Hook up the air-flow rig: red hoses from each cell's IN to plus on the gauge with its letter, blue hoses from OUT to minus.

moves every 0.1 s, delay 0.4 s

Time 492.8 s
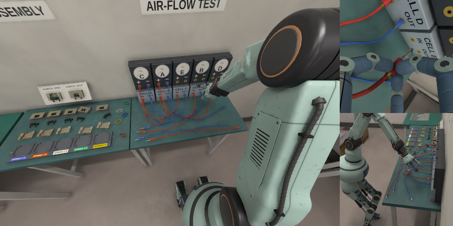C554 R563631394508577563578455544009t500486633i507504630m488509633e552519296 E490554

R494505521t500509493i498499499m509490491
R497502511t500508494i499500500
R499500503501500500500t500507495i500500501m507491493
hold
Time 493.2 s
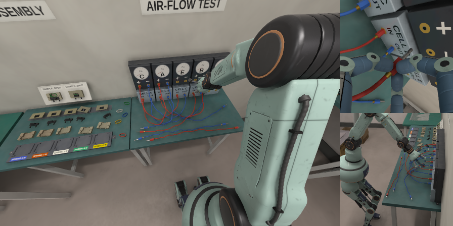C554 R552628406502574567573453550009t500486633i508504631m488509633e550522301 E490554

hold
R500500503
R500501506
R500501506499500500500
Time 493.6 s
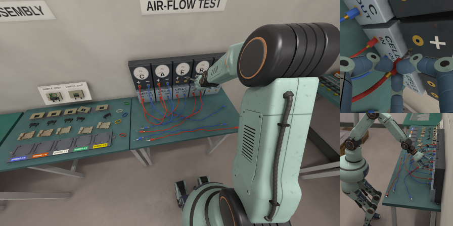C554 R550630412501573569572452550009t500486633i508504631m487508633e549525305 E490554

R500500505
R500499506
R500500507500499499500
R500500506500500499500
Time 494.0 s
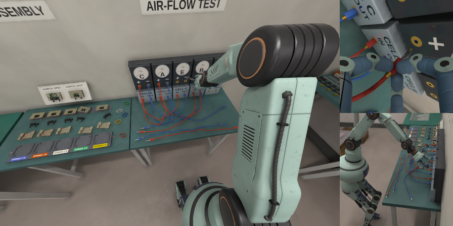C554 R550630413501572569572452550009t500486633i508504631m487508633e549526306 E490554

R501500505
R498500504500500500500
R496501504
R496500505505501499500t500508494m509491492
